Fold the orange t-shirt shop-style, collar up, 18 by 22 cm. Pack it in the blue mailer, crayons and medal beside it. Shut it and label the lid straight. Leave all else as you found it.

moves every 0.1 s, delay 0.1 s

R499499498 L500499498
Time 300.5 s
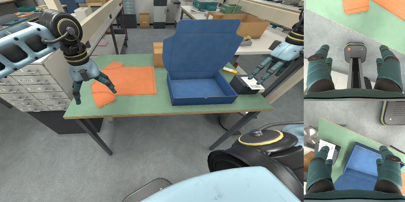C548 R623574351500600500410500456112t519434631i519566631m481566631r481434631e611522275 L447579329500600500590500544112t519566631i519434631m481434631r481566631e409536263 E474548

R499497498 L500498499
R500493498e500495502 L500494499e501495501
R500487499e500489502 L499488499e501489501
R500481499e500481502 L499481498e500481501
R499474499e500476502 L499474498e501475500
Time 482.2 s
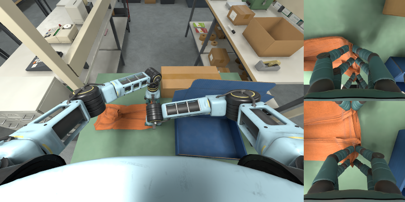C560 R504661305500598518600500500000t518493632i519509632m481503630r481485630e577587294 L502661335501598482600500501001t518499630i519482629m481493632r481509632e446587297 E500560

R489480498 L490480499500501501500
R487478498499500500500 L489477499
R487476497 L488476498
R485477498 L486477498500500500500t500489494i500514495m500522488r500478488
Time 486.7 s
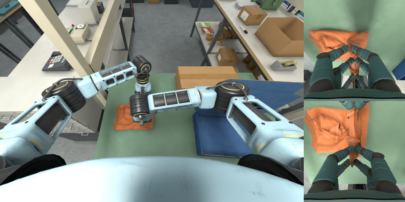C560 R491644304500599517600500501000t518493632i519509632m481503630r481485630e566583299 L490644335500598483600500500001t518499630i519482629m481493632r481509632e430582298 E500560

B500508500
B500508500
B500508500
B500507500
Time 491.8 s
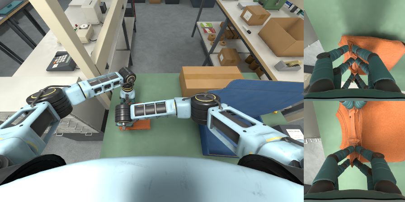C560 R464660304483597517599517500000t518493632i519509632m481503630r481485630e548591293 L464660334487598482599514500001t518499630i519482630m481493632r481509632e419585293 E500560

hold
hold
hold
hold
hold
hold
L501499499
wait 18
R504500499500500499500 L504500499
R507501499 L507500499501500499500
R510502499500500498500 L510501499501500498500
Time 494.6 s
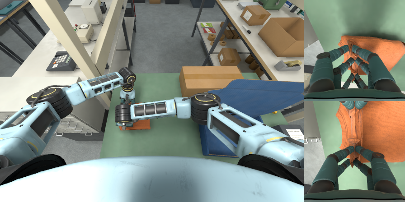C560 R464660304483597517599517500000t518493632i519509632m481503630r481485630e549591293 L464660334487598482599514500001t518499630i519482630m481493632r481509632e419585293 E500560

R512503499500500498500 L512502499
R511504499500500498500m500485492 L511504499500500498500
R509506499 L508506499
R505509499500500499500 L505509499
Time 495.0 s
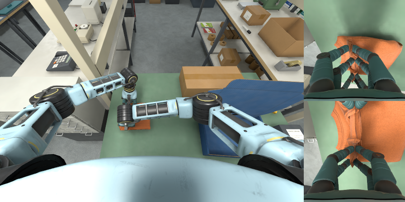C560 R467661304485597517599515500000t518493632i519509632m481503630r481485630e550591293 L467661334488598483599512500001t518499630i519482630m481493632r481509632e421586293 E500560

R502511499 L502510499
R500511499 L500511499
R500510499 L499510499
hold
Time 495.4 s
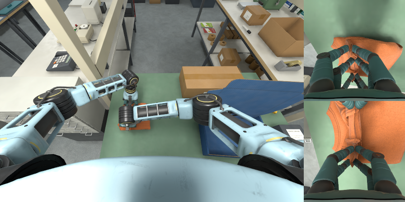C560 R468665304486598517599514500000t518493632i519509632m481503630r481485630e550593292 L468665334489598483599511500001t518499630i519482630m481493632r481509632e422587293 E500560

hold
L501501499
hold
hold
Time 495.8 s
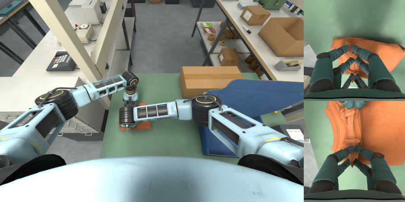C560 R468666304486597517599514500000t518493632i519509632m481503630r481485630e550593292 L468666334489598483599511500001t518499630i519482630m481493632r481509632e423587293 E500560

hold
hold
hold
R501500499
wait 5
R499500499t500512494i500482491m500488493r500512495 L499499499t500493496i500511497m500517491r500483491
R498500499t500500497i500495496m500502498r500503498 L498500499t500506499i500504499m500503496r500496496
R497500499t500486499i500510499m500517501r500493501 L497500499t500519501i500496501m500488499r500510499
R497500499500499501500t500482499i500516499m500521501r500490501 L497500499t500523501i500493502m500482499r500516499
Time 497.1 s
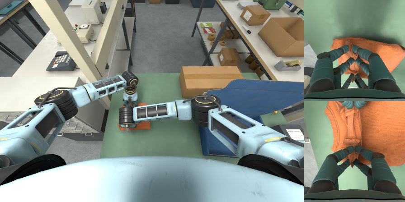C560 R468666304486598517599514500002t518490631i519509631m481507630r481485630e549593292 L467666334489598483599511500007t518505630i519483629m481491631r481510631e422587292 E500560

R497500499t500482500i500518500m500521501r500488502 L497500499t500521501i500492502m500480500r500517500
R497500499t500491500i500511500m500512500r500493501 L497500499500500499500t500511500m500489500r500511500
R497500499500500501500t500498500m500505500r500497500 L496500499r500504500
R496500499i500501500 L496500499
